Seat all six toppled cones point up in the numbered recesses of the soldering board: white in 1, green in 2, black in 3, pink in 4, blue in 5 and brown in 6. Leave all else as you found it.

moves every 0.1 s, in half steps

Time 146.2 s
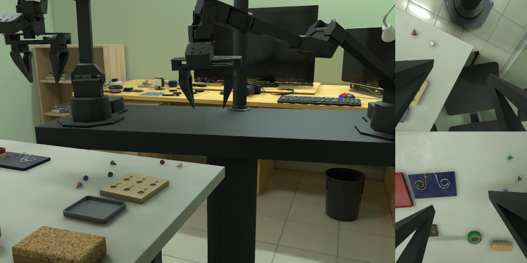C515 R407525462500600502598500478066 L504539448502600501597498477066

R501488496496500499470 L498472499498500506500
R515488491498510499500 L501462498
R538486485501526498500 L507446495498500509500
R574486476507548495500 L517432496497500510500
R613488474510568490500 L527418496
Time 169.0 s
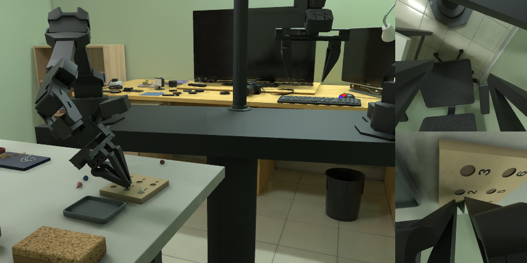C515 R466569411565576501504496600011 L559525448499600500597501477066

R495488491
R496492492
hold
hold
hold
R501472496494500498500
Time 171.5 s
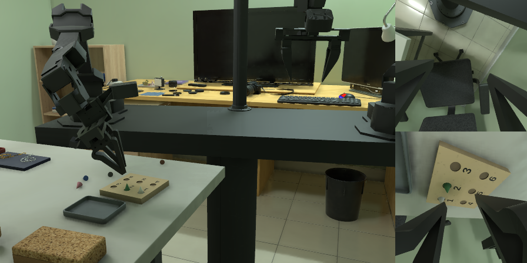C515 R462563417545588514476497597036 L559525448499600500597501477066

R475450555460404571500
R474458551450402567500
R466470550443404562500
R465480546439406556500
R463488542436410546500
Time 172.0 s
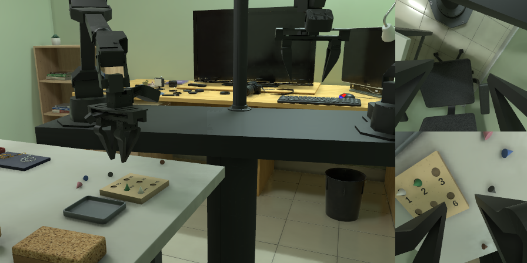C515 R456562428500600501425500566036 L559525448499600500597501477066

R464496538435414537500
R468504533440424526500
R473508527446434518500
R481506520455446510500
R489502514465460505500
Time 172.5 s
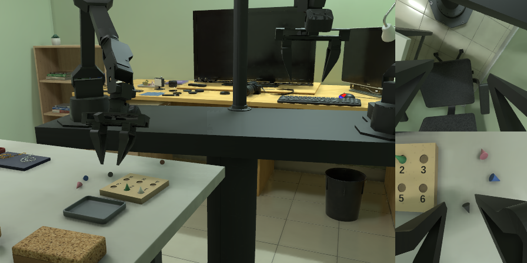C515 R448569436490592461402498520036 L559525448499600500597501477066

R499492507476474501500
hold
hold
hold
R507494498494498498500
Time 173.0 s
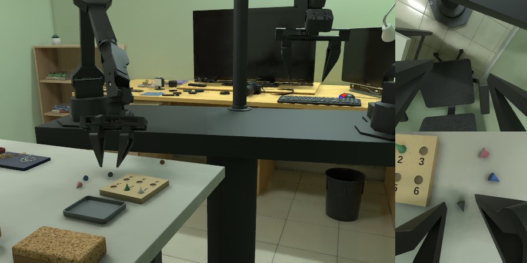C515 R447570437492589455401498512036 L559525448499600500597501477066

R507512501497500497485
R506524502498500499500
R505530504
R506520502
hold
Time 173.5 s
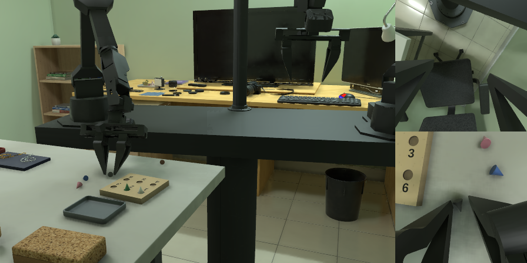C515 R447575437492589455401498513021 L559525448499600500597501477066

hold
hold
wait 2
R505488494497498497489
R505482488496500499500
R503480487
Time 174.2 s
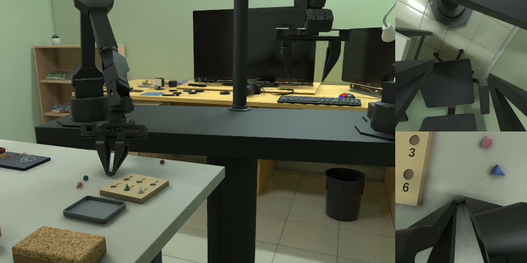C515 R447575437493589455401498513011 L559525448499600500597501477066

R503480487496500499500
R503480487494500498497
hold
hold
hold
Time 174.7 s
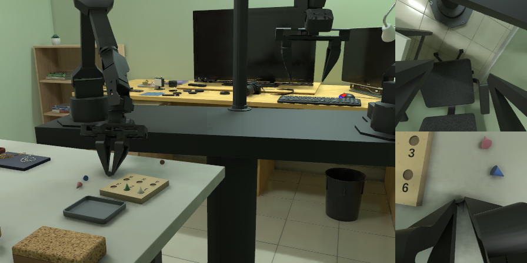C515 R447575437492589455401498513011 L559525448499600500597501477066

R507452482495502496500
R506426477497508495500
R511412468509524492500
R515414463526544488500
R520432460543564479500
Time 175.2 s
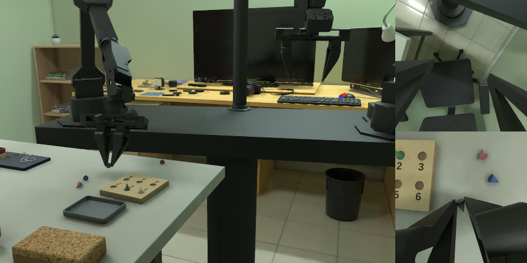C515 R448568435489592462402497522011 L559525448499600500597501477066

R524452458557578469500
R525468454561586457500
R526472449560592449500
R525474445557594441500
R523474441552596434500
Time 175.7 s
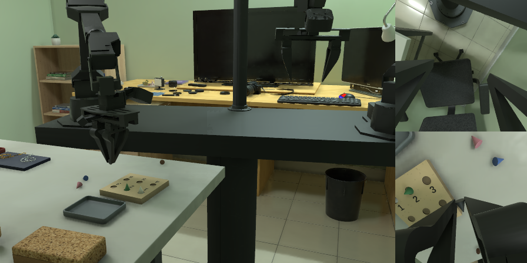C515 R453564428505600506430499572011 L559525448499600500597501477066

R521482443544594428500
R519490443535594423500
R515496447524586424500
R512498448513576431500
R510502459507562444500
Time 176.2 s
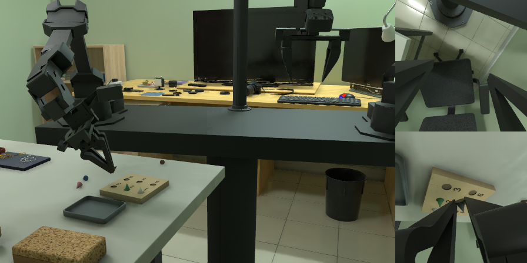C515 R456565419557581511484498599011 L559525448499600500597501477066

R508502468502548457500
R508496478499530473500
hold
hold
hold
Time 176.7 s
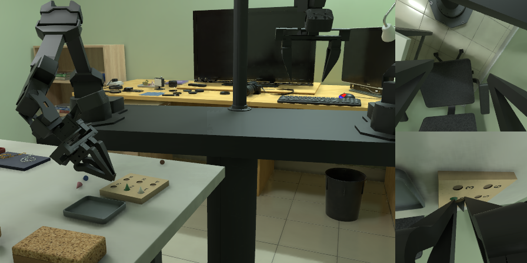C515 R458567415572570500504497600011 L559525448499600500597501477066

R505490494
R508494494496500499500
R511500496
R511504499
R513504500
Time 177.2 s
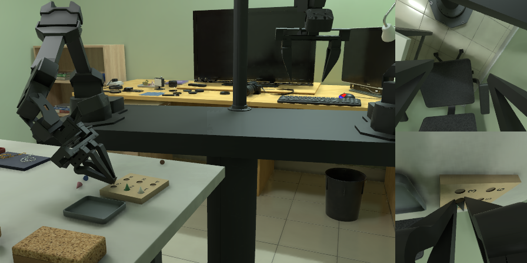C515 R458568415572570499505497600011 L559525448499600500597501477066

R512502502
hold
hold
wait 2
R509472495
R510458490493500499500
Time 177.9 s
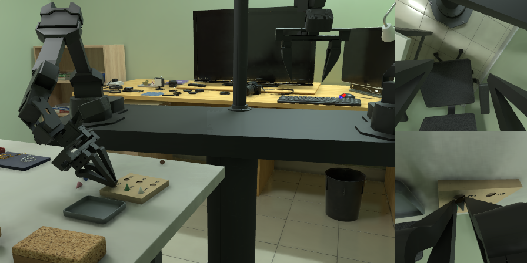C515 R458570415572570499505497600011 L559525448499600500597501477066

R510454490491500498500
hold
R510470490491500498500
R509488495494500498500
R510494498497498497500
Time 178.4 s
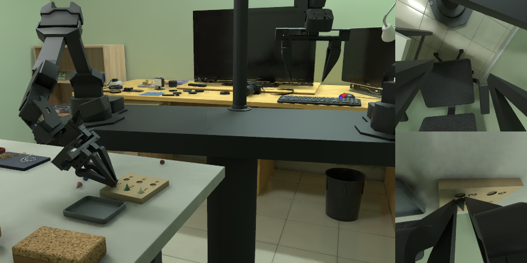C515 R458570415572570498505498600011 L559525448499600500597501477066

R510494498497498497500
hold
hold
R505478491494500498510
R503470487491500498500
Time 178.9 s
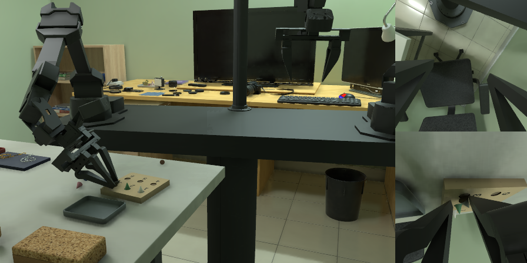C515 R459570415572569498505497600021 L559525448499600500597501477066

R501468486
R501466486
hold
hold
hold
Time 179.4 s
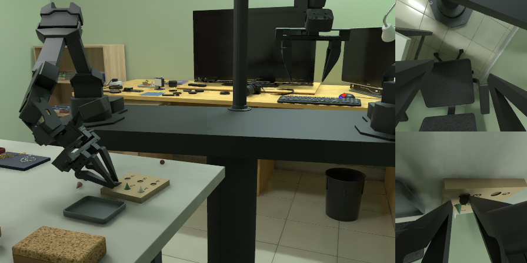C515 R459570415572569498505497600021 L559525448499600500597501477066

hold
hold
R504446485491498505500
R506430484489494517500
R507424485488488537500
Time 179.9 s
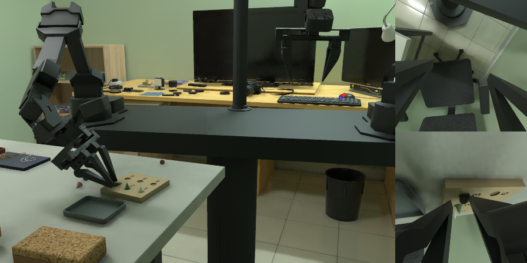C515 R458569415568573499505497600021 L559525448499600500597501477066

R511426486487480557515
R514448493487474575500
R511468496486468589500
R507474495482466597500
R502480494481468598500
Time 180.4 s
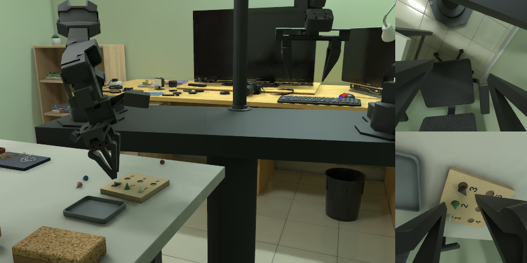C515 R458566416521598504487498599036 L559525448499600500597501477066

R498486496480472590500
R497484495479474579500
R496480492479480563500
R496478489482484547500
R499478489484492529500
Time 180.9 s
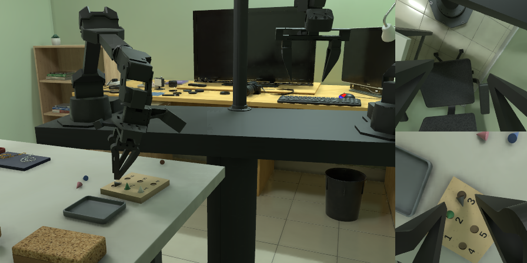C515 R457567417473596495472498596036 L559525448499600500597501477066

R500478490489496514500
hold
hold
R504498495497496500500
R503512497499494502485
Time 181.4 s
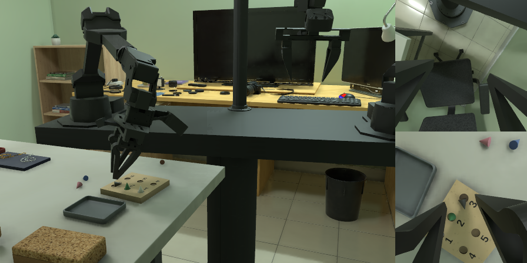C515 R456567416469595492471499596036 L559525448499600500597501477066

R501522498
R503524500
R504512498498498499500
hold
hold
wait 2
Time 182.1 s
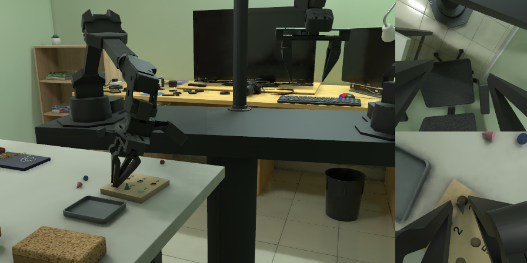C515 R456572416468595492470498595021 L559525448499600500597501477066

R512468492493500496500
R517448488489500494500
R519444487
R519446487
R516464490493500496500
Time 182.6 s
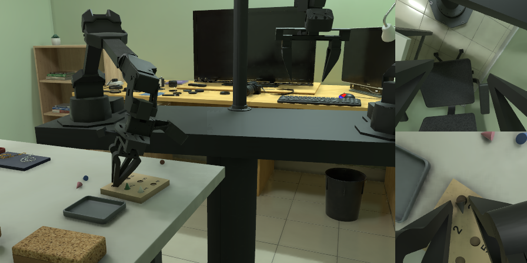C515 R456572416469595493470497595021 L559525448499600500597501477066

R512484495494500498500
R511490496
R511490496496500499500
hold
hold
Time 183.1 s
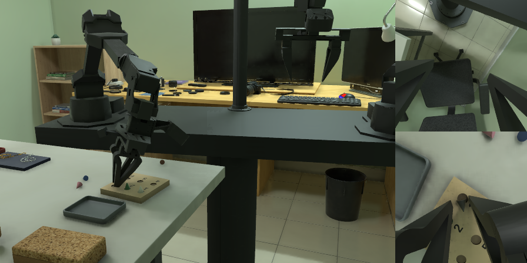C515 R457572416469595492470498595021 L559525448499600500597501477066

R504470495494500498500
R502458494491500495500
R501452493
R502454491
R499470492494502498500
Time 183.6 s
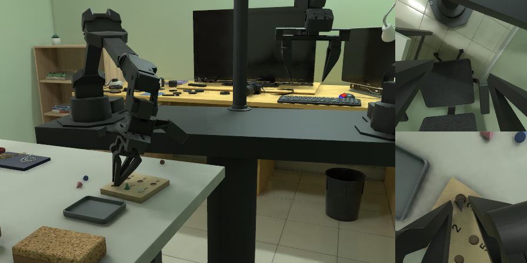C515 R457571417469595492470498595021 L559525448499600500597501477066

R497488495496502499500
R497492495
hold
R497490495
hold
R498488493
R497484487
R497482482494500498500
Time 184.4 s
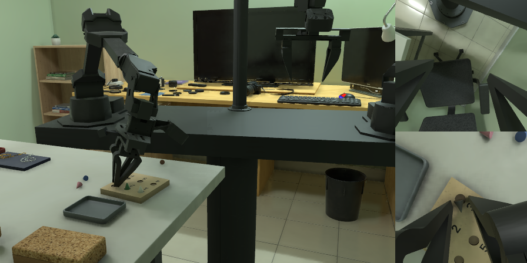C515 R457572417469595492470498595021 L559525448499600500597501477066

R497480482
hold
hold
R500476484494500498489
R503470487
hold
